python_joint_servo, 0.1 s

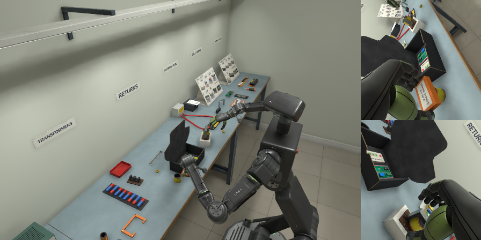R joints 57 76 -58 124 62 -46 13, 477 -260 193, 31 -3 -95, 77 60 23, 66, tips 15 6 124, 21 87 125, 4 87 125, -13 87 122, -28 89 109. L joints 39 54 -32 109 82 -68 -49, 485 209 148, 35 0 -94, -18 98 -6, 57, tips 14 -9 124, 21 -80 125, 4 -80 125, -12 -75 122, -27 -77 109. Torso joints 442. Base. Camera -52 1200 1185, 43 -74 -52, -87 -49 -1
right.servo_j([1.003, 1.326, -1.017, 2.162, 1.077, -0.807, 0.227])
right.gripper.move(0.066)
right.move_thumb(0.015, 0.006, 0.124)
right.move_index(0.021, 0.087, 0.125)
right.move_middle(0.004, 0.087, 0.125)
right.move_ring(-0.013, 0.087, 0.122)
right.move_little(-0.028, 0.089, 0.109)
left.servo_j([0.683, 0.934, -0.566, 1.910, 1.425, -1.180, -0.856])
left.gripper.move(0.057)
left.move_thumb(0.014, -0.009, 0.124)
left.move_index(0.021, -0.080, 0.125)
left.move_middle(0.004, -0.080, 0.125)
left.move_ring(-0.012, -0.075, 0.122)
left.move_little(-0.027, -0.077, 0.109)
torso.move(0.442)
base.move(0.000, 0.000, 0.000)

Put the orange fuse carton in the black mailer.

right.gripper.move(0.065)
right.move_index(0.021, 0.086, 0.125)
right.move_middle(0.004, 0.088, 0.125)
left.servo_j([0.700, 0.911, -0.579, 1.901, 1.413, -1.189, -0.852])
left.gripper.move(0.042)
left.move_thumb(0.015, -0.023, 0.123)
left.move_index(0.021, -0.072, 0.124)
left.move_middle(0.004, -0.075, 0.125)
left.move_ring(-0.012, -0.074, 0.122)
left.move_little(-0.027, -0.076, 0.109)
